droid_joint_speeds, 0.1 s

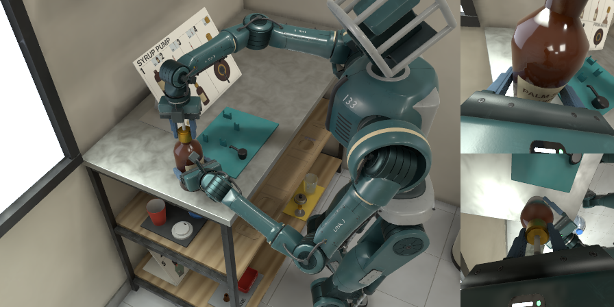R joints 102 8 -98 59 -76 91 144, 561 -37 209, -1 0 -100, -100 7 1, 41. L joints 29 13 -35 90 -122 43 -32, 561 -38 78, 51 -79 -35, -84 -54 0, 85. Torso joints 419. Base. Camera 311 1024 1140, 8 -72 -69, -100 -5 -7

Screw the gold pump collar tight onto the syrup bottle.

[-0.08, -0.01, 0.11, -0.03, -0.10, 0.06, -2.07, 0.54, 0.00, 0.01, 0.00, 0.00, 0.01, 0.00, -0.01, 0.32, 0.000, 0.000, 0.000, 0.00]
